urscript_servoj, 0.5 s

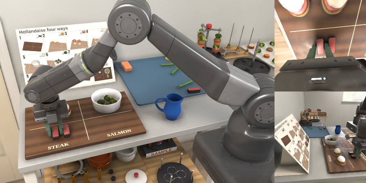R joints -66 67 55 0 59 66, 390 573 35, 0 -1 -100, -1 -100 1, 30. Torso joints 517. Base. Camera -384 551 696, 78 -30 -55, -34 -94 3
servoj([-1.1477, 1.1701, 0.9522, -0.0049, 1.0217, 1.1603])
rq_move(186)
set_torso([0.517])
set_base([0.000, 0.000, 0.0000])

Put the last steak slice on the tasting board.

servoj([-1.1273, 1.0513, 1.0229, -0.0047, 1.0695, 1.1396])
set_base([0.000, 0.000, -0.0001])
